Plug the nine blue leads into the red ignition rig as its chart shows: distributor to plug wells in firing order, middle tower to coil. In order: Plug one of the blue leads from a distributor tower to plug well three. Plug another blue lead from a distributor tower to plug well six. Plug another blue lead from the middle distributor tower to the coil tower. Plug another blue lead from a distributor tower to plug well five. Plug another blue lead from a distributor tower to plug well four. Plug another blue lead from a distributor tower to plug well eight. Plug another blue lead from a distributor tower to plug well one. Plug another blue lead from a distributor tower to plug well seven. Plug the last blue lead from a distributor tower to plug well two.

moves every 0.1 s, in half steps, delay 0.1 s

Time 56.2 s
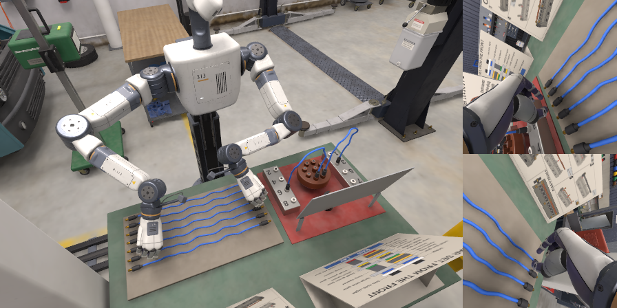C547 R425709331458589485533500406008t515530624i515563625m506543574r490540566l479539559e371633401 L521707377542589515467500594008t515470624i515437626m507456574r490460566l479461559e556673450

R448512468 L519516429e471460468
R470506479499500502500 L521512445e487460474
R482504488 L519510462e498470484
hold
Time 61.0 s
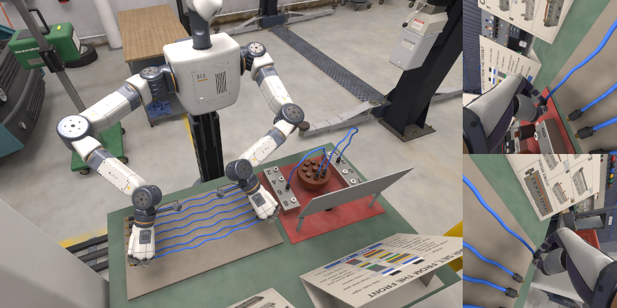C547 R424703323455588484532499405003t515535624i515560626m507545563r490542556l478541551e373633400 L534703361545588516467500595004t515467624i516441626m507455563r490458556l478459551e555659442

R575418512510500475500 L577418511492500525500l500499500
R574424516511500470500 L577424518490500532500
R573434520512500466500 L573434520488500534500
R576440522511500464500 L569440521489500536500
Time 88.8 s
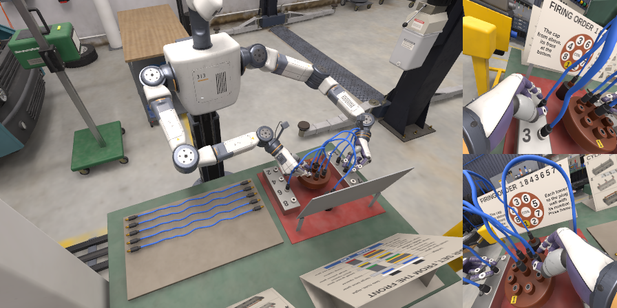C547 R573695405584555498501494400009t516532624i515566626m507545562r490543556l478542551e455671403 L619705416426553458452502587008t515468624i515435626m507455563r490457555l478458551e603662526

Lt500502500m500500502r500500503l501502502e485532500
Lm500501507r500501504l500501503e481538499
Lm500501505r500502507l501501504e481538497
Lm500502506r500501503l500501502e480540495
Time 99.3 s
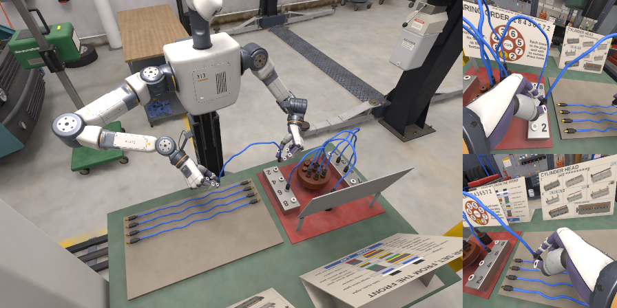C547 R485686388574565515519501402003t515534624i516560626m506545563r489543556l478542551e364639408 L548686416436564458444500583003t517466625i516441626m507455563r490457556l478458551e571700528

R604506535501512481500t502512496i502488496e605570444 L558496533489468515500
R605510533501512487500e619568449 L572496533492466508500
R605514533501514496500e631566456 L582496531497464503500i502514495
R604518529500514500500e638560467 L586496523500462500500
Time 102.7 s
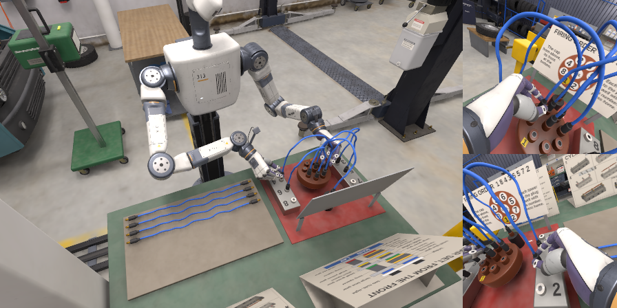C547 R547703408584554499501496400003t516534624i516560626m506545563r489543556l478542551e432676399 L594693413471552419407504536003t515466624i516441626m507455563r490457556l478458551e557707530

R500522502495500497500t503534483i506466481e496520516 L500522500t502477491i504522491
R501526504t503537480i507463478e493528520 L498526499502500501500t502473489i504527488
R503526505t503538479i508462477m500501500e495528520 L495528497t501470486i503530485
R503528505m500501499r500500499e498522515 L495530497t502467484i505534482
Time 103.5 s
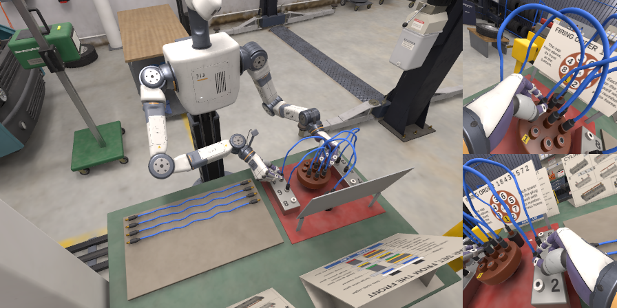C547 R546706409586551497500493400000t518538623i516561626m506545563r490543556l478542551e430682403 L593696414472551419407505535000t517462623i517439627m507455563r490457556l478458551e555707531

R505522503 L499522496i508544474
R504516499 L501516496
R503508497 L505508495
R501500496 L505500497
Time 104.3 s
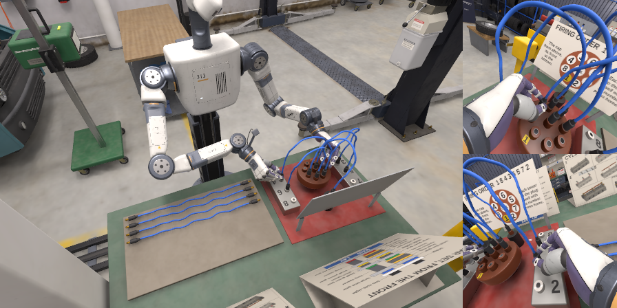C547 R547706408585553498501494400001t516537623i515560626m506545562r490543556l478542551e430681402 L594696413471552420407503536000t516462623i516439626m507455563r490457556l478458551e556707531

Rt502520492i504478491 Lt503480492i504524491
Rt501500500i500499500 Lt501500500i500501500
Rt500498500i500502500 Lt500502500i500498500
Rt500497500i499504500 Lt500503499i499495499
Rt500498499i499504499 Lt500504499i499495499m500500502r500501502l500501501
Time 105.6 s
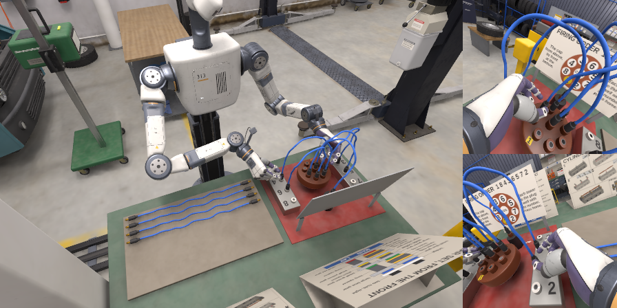C547 R543702408585552497501494400008t516532623i515565626m507545563r490543556l478542551e427679400 L595692417471552420407503536010t515470625i515436626m506456571r490459565l479461559e558706533

R446492475500498500500m500500505l501499504e437480487 L453482551500506500500m500500502l500500501
R431496464500494502500i500499500r500500504e416470486 L434488550502514500500
R419500459502490508500m500500502r500500502l500500502e403456484 L427494539508526498500
R417500459502488514500r500500502e403444486 L432500526513532495500m500500501
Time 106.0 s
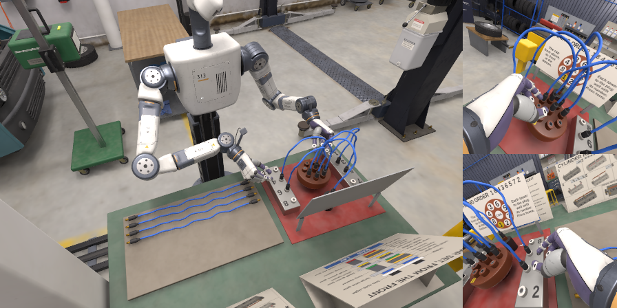C547 R533700403585553499502494400009t516530624i515564626m507544570r490541563l478540556e415675398 L586689427468553421408503540009t515470625i515436626m506456573r490460566l479461560e555704544

R422504460501488518500m500500502l500500502e413440489 L440506515516532492500
R427504463500490523500m500500502r500500502e423436491 L444510508520530489500
R429504465500490525500m500500502r500499501e434436494 L447510501521528486500
R431502466499490527500m499500502r500499501l501500501e444436498 L450510496521528484500
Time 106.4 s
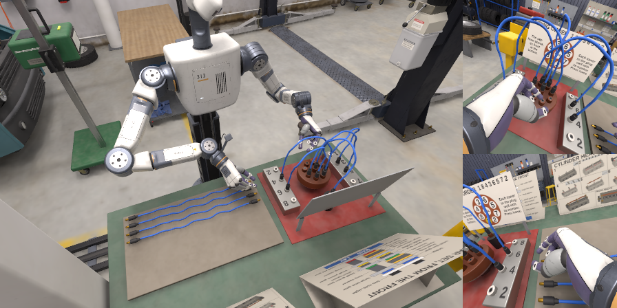C547 R516701395578563505511496401008t516530624i515564626m507544572r490541565l478540558e397663395 L573690431456563436419502558009t515470625i515436626m506456574r490459566l479461560e562698550

R431504466499492529500e449440501 L453512493522526482500
R433504465497492530500m500500501l501499501e453440502 L453514493522524480500
R434506467497492530500m500500501 L454514491522524480500
R431504466495492530500 L451514488519524479500
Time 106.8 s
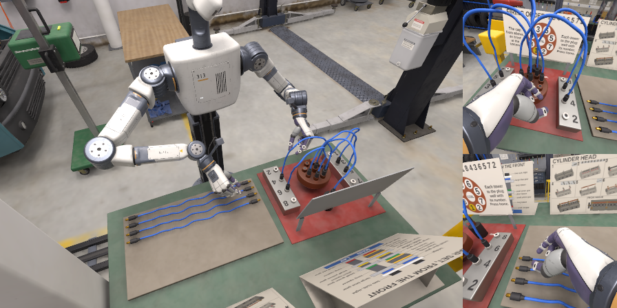C547 R501702389564577509517497402008t516530624i515564626m506544574r490540566l479540559e386651395 L563693431454577455431501572009t515470625i515436626m506456574r490459566l479461560e572693545

R430504468495492530500 L453514485519524477500
R428506467495492530500 L450516484519524477500
R428506467495492528500e463462518 L452516483517522477500
R427508465495490528500e466464519 L452518481514522476500
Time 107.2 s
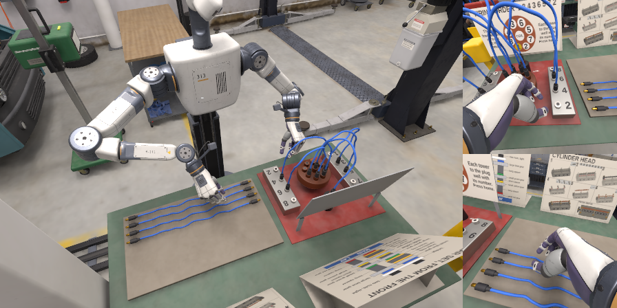C547 R486703382546588510523498403008t516530624i515564626m506544574r490540566l479539560e378642398 L553696429462589474444501583009t515470625i515436626m506456574r490459566l479461560e579692533

R427508465493490529500e468464519 L453518479514524474500
R425508466491492531500e468476521 L450520476514522474500
R423508464491494531500e472478520 L450520474513520472500
R418510463492494533500 L447522470513516470500
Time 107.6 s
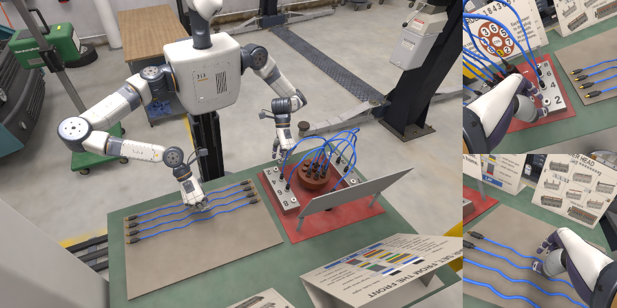C547 R470705375526596507530499405008t516530624i515564626m506544574r490540566l479539560e370635402 L544700425475596488458500591009t515470625i515436626m506456574r490459566l479461560e580694518

R416510462490496534500 L446522468512512468500
R416508462488498534500 L447522464514508465500
R416510464489500536500 L449522463513504464500
R416510464487500536500 L449522461511500464500
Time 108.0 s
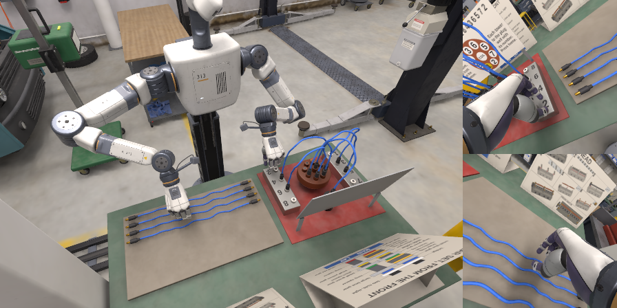C547 R453707367503600501533500406008t516530624i515564626m506544574r490540566l479539560e365633406 L534705419497600499467500594009t515470625i515436626m506456574r490459566l479461560e574697499

R419510465487500536500 L452520459512500466500e452494409
R419510467487500536500 L456518456512500466500e452486411
R421510466489500536500 L459518453511500464500
R419510465488500534500 L459518444511500464500
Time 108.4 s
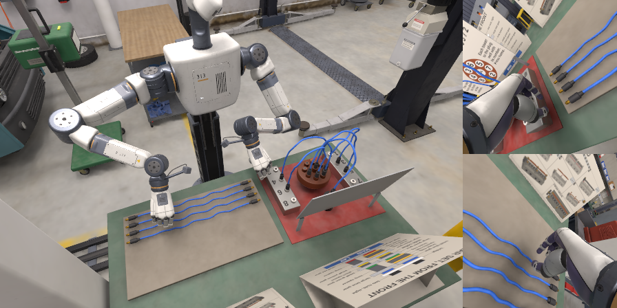C547 R435709359478597492533500406008t516530624i515564626m506544574r490540566l479539560e362632409 L525709411522597508467500594009t515470625i515436626m506456574r490459566l479461560e564696480

R412510465488500532500e487498514 L461516436510500466500
R412508465490500527500e486494516 L467510428508500473500
R422504468494500518500 L477504425506500482500
R438502477497500511500 L489496433
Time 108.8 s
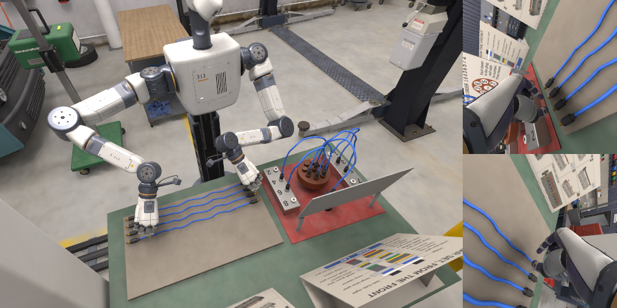C547 R417711352457589485533500406008t516530624i515564626m506544574r490540566l479539560e359632412 L519712399544589515467500594009t515470625i515436626m506456574r490459566l479461560e552691464

R459500486 L498492445501502498500
R477498491 L503492464
L504496483
hold
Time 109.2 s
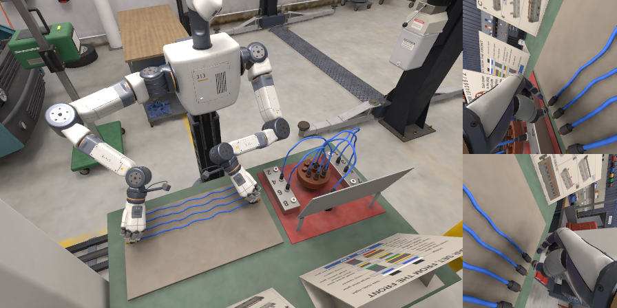C547 R407711348453587484533500406008t516530624i515564626m506544574r490540566l479539560e356632416 L517711387548586517467499594009t515470625i515436626m506456574r490459566l479461560e547687457

L500500500
hold
hold
hold
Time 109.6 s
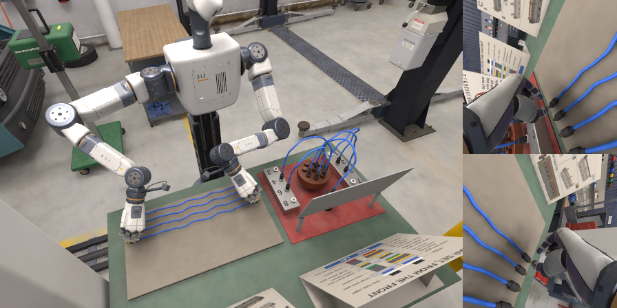C547 R407711348453587484533500406008t516530624i515564626m506544574r490540566l479539560e356632416 L518711387547587517467500595009t515470625i515436626m506456574r490459566l479461560e547687456

Le511488493
Le524470481
Le532456473
Le534450473
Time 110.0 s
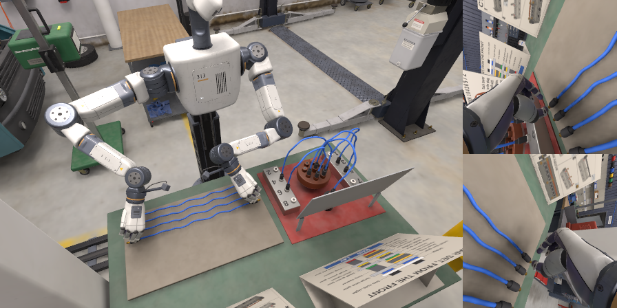C547 R407711348453587484533500406008t516530624i515564626m506544574r490540566l479539560e356632416 L517711387548586516467500595009t515470625i515436626m506456574r490459566l479461560e549684455

Le528448474
hold
hold
hold
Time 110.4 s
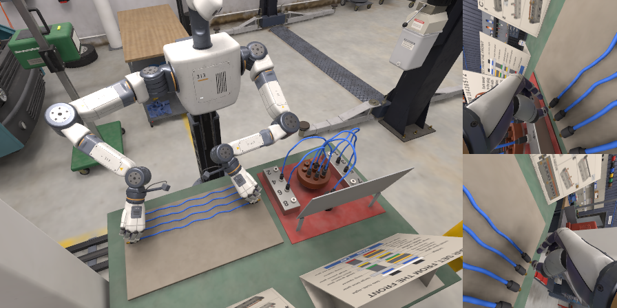C547 R407711348453587484533500406008t516530624i515564626m506544574r490540566l479539560e356631416 L518711387547586516467500595009t515470625i515436626m506456574r490459566l479461560e554675450

hold
R500512502500502500500t500498500i500501499 L500514498t500502500i500499500
R500526502 L498528499500498500500e496506501
R500536502500502500500 L498538499
R502538500 L500536498
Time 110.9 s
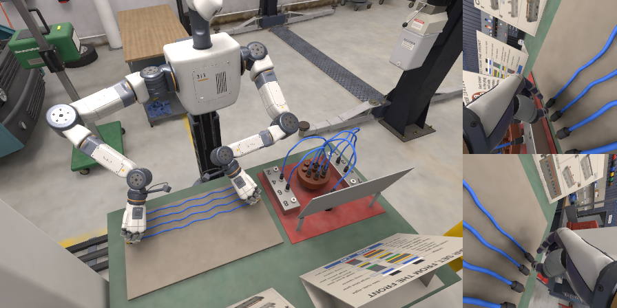C547 R407714349453587484532500405010t515529624i516564625m506544574r490540566l479539560e357632415 L517714386547587517467500594011t515472625i515435626m506456574r490459566l479461560e554676450

R502530501 L500530500
R500522502 L500520500
Ri500501501 L500512500
R500504500
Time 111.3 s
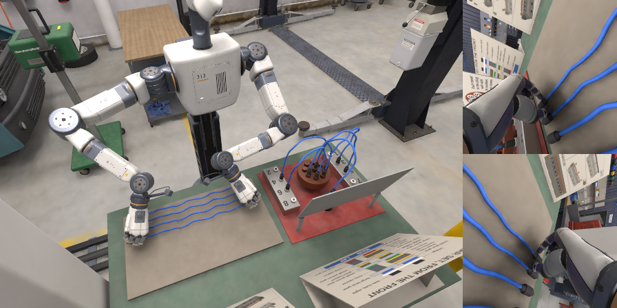C547 R407720349453587484532500405010t515529624i515564625m506544574r490540566l479539560e359634413 L517720386547586517466500594011t515472625i515435626m506456574r490459566l479461560e553678451

R500502500
Rt499499501
Li500499500
Rt500504501i500494500 Lt500494500i500506500
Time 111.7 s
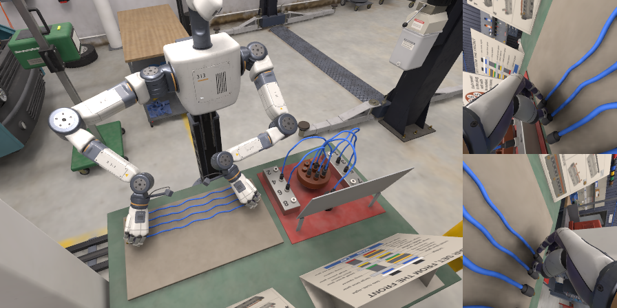C547 R407720349453587484532500405011t515529624i516565626m506544574r490540566l479539560e359634413 L517720386547586517466500594011t515472625i515435626m506456574r490459566l479461560e553678451

Rt500506500
Rt500507500i500493500 Lt501493500i501507500
Rt500506499i501492499 Lt500494499i501509499
Rt501502499i501496499 Lt500496500i501510499
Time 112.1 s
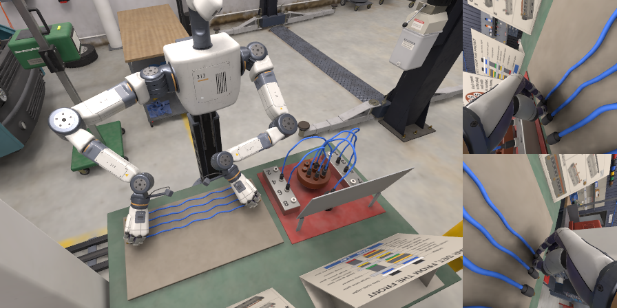C547 R407720349453587484532500405004t515533625i515562627m506544574r490540566l479539560e359634413 L517720386547587517466500594005t515467625i515438627m506456574r490459566l479461560e553678451

Rt501510496i502487495m500500499r500501499l500500499 Lt501494498i502510497
Rt502520493i504478491m500500497r500500497l500500497 Lt502485495i504519493m500500497r500500497l501499498
Rt503526489i505473488l501500497 Lt503476490i505527488
Rt502524491i504477490m500500497r500500497 Lt503475489i505529486m500500497r500500497l501500497
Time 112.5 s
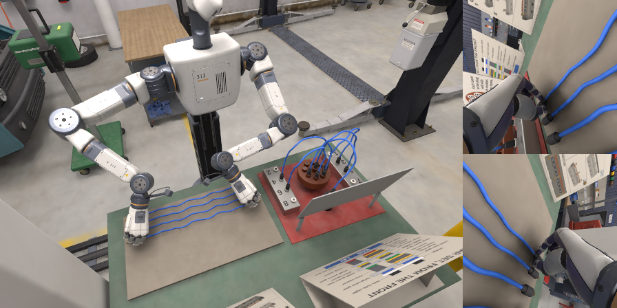C547 R407720349453587484532500405002t515535624i516559626m506544573r490540564l479539558e359634413 L518720386548586516466501594002t515464624i516439627m506456573r490459565l479461559e553678451

Rt503525490i505474489m500500497r500500497l501501497 Lt503475489i505530486m500500497r500500497l501500497
Rm500500497 Lt503476490i505530487m500500497
Rm500500497r500500497 Li505529487m500500497r500500497l500500498
Rt505522492i504477491m500500497r500500497l500500498 Lm500500497r500500497l500500498
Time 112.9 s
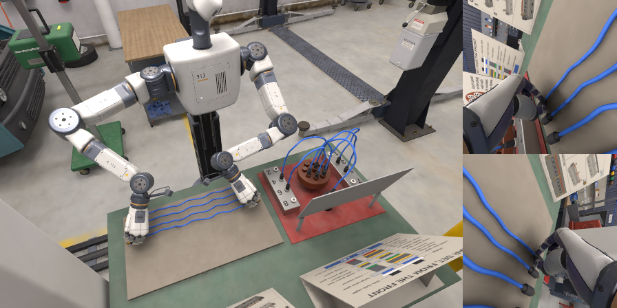C547 R407720349453587484532500405001t513535624i516559626m506544569r490540561l479540555e359634413 L517720386547586516466501594001t515464624i515440626m507456569r490460561l479461555e553678451

R500498498t505520492i504479491m500500497l500500498 L500500502
R500484498t505523491i504477490m500500497r500501497l500500498 L500486502m500500497r500499497l500499498
R499466502t504521492i504479491m500500497l500501498 L500468506500500502500
R496456524501500496500t502514496i500486495m500500497 L496458524499500504500t502481493i504522491m500500497r500499498l500499498
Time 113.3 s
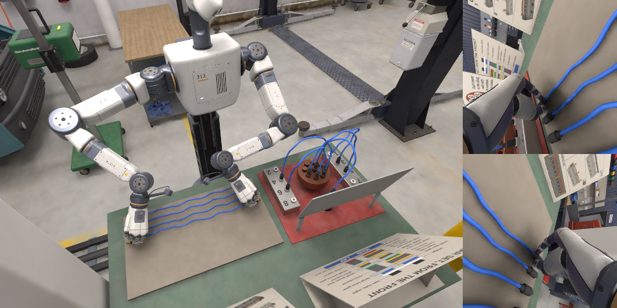C547 R407718349453587484532500405002t515535624i520559626m506544565r490540558l479540552e358634413 L517718386547587517467500594002t515464624i515440626m507456566r490459558l479460553e553678451

R493456547502500491500t503512496i497488495m500501498r500501499 L493458547496500509500t501488496i502515495m500500497r500499498
R499460560505500480500t504512496l500501499 L501458560492500518500l500499499
R511460557509500471500i502489496r500501499 L513460561491500529500t501485495i503518494m500499499r499499499l500499499e560510542
R520464546512500466500t502516495i502486495r499501499 L521466550491500535500t502482494i504520493r499498499
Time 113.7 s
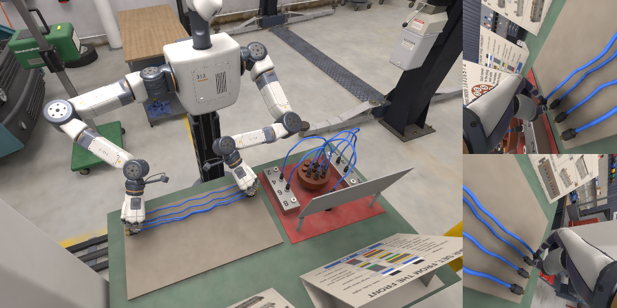C547 R407710358461591486532499405003t516534625i516559625m506545563r490541557l478541551e351632422 L516710395539591513467501594003t515465624i515440626m507455563r490458556l478459551e558678454

R526468539513500464500t501514496i502487496r499502499 L524468539489500536500t502479493i504523491
R532470535513502464500t501517494i502485494 L523472533489500536500t503477491i504525489r500499500
R536470534513502462500t501512496i502488496 L521472532489500536500t503474490i504527488
R539470533513500464500 L521472532489498536500t503476491i504525490
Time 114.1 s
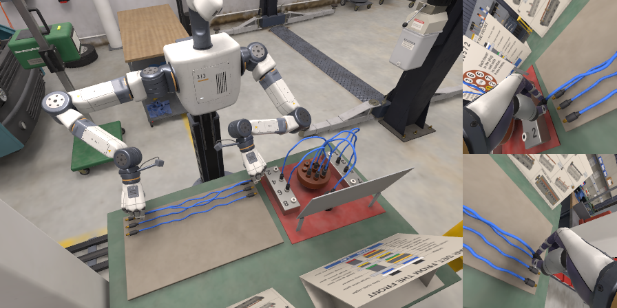C547 R414703366486599495531500405003t516535624i516559626m506545563r490543556l478542550e345631433 L520703403514599505467500594003t515465625i516441626m507455563r490457556l478458551e571681466

R546470534511500464500 L522472531487498536500t502484495i502517494m500500499
R552472534511502464500 L524474529487500538500t502487496i502514495
R558474533511504464500 L525476527489500536500
R564474531511504464500 L525476527489500536500e543498580
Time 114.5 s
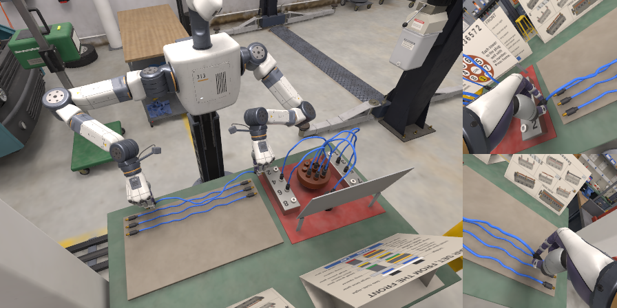C547 R424697374511599503530500405003t516534624i516560626m506545563r490543556l478542550e343631439 L524698409488599496467500594003t515466625i516441626m507455562r490457556l478458551e580684480

R568474530511502464500 L523476525487500536500
R573476529511502464500 L523476525487498538500
R579476527511502464500 L521478524487496538500
R585478524511504464500 L521480524487494536500
